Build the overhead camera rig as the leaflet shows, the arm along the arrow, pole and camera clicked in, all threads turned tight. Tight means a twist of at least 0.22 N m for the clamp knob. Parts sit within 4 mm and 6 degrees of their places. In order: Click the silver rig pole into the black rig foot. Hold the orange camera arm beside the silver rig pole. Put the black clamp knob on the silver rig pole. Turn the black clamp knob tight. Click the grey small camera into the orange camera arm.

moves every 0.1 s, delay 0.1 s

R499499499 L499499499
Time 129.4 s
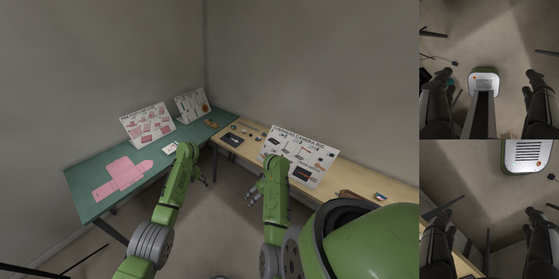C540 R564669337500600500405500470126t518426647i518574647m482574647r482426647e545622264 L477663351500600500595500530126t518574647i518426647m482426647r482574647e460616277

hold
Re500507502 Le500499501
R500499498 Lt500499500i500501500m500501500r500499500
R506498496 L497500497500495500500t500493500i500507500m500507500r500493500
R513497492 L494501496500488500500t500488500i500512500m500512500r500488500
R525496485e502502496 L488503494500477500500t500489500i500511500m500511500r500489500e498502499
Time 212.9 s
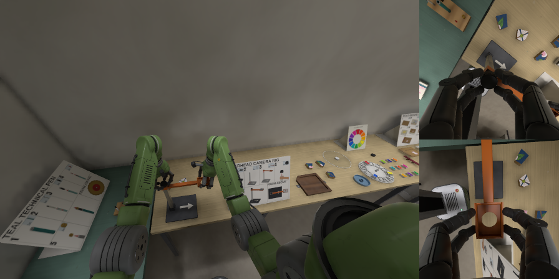C540 R492659355474597496486500599046t518469646i518531647m482532647r482469646e531626288 L442652347500600500555500584019t519517646i518482646m482483645r482518646e446606272

L500499499500440500500i500499501m500498501
L500500499500440500500t499502500
L500500499500440500500i500499500m500499500
L500499499500440500500t500501500m500499500e500502503
L500499499500440500500
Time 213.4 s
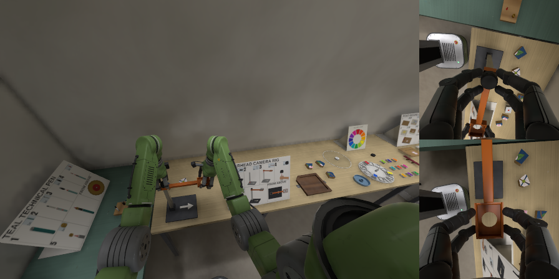C540 R492659355475597496486500599046t518469646i518531647m482532647r482469646e531626288 L442652347500600500448500586023t518519646i518481646m482481646r482519647e446612273

L500499498500440500500e500501503
L500500498500440500500e500500503
L500499499500440500500e500498503
L500499499500440500500e500499503
L500499499500440500500e500499502
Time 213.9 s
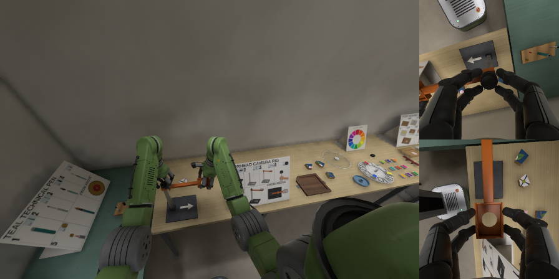C540 R492660355474597496486500599046t518469646i518531647m482532647r482469646e531626288 L442653348500600500400500491023t519519646i518480646m482481646r482519647e446613274

L500499498500439500500e500500502
L500499498500439500500e500501502
L500499498501440500500e500500502
L500499499501440500500e500499501
L500499499500440500500e500500502
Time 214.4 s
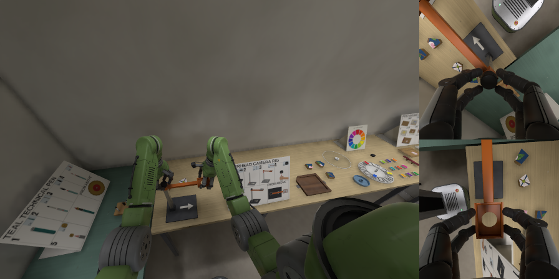C540 R492660355474597496486500599046t518469646i518531647m482532647r482469646e531626288 L442653347500600500455500411023t519519646i518480646m482481646r482519647e446613273

L500500498500439500500e500501502
L500499499501439500500e500501501
L500499499501444500500
L500499498500465500500
L500500498500487500500
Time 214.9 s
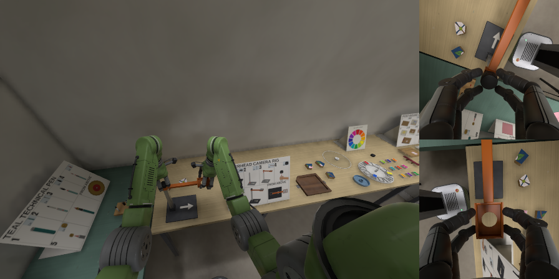C540 R492660355474597496486500599046t518469646i518531647m482532647r482469646e531626288 L442653347500600500558500419023t519519646i518480646m482481646r482519647e446614274

hold
hold
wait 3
L500500499
hold
hold
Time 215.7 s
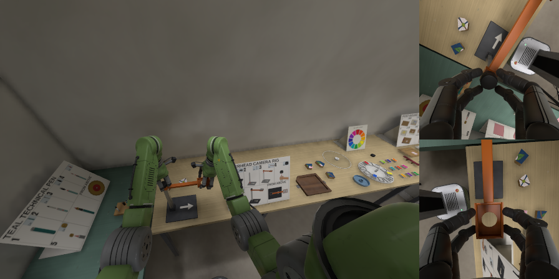C540 R492660355474597496486500599046t518469646i518531647m482532647r482469646e531626288 L442653347500600500559500419023t519519646i518480646m482481646r482519647e446614274

L500499498
hold
Lt500496500i500505500m500504500r500494500
L500499499500501500500
L500499499500502500500t500496500m500504500
L500500499500503500500t500496500i500505500m500504500r500494499
L500500498500506500500t500496500i500505500m500504500r500494499
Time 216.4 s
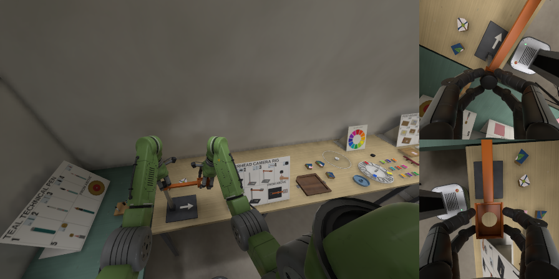C540 R492660355474597496486500599046t518469646i518531647m482532647r482469646e531626288 L442653347500600500558500418014t519515646i518485646m482485646r482514647e446614274

L500499498500511500500t500496500i500502500m500504500r500499499
L500499499500524500500t500498500i500500499m500499500
L500500499500543500500t500497499i500508497m500506498r500492497
Re500501502 L500500499500556500500t500493497i500515494m500512495r500484494e500487498
L500499499500560500500t500490495i500519492m500516493r500480492
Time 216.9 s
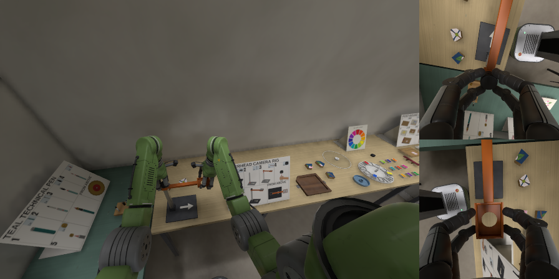C540 R492660355474597496486500599046t518469646i518531647m482532647r482469646e531626289 L442653347500600500512500401010t519512646i518486647m482487646r482513647e446611273

L500499498500561500500r500482492
L500499498500560500500
L500498499500560500500t499492496r500483493
L501498499500560500500i500516493
L501499498500560500500
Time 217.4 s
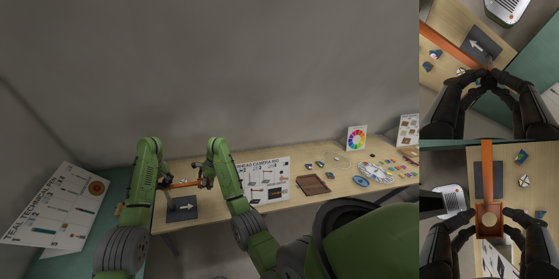C540 R492661355474597496486500599046t518469646i518531647m482532647r482470646e531627288 L442654347500600500416500446007t519510645i518488646m482489646r482512646e446606271

L500498498500560500500
L500498498500560500500
L500499499500560500500
L501499499500560500500e500496502
L500498498500560500500e500501502
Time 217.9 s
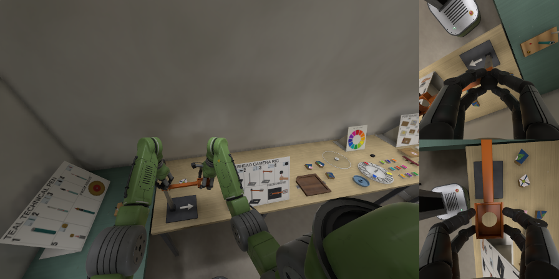C540 R492661355474597496486500599046t518469646i518531647m482532647r482470646e531627288 L442654347500600500415500552007t519510645i518488646m482489646r482512647e446602271

L500498498500561500500
L500499499500560500500e500498502
L500499498500561501500e500500502
L500498498500560501500
L500498498500560500500e500499502
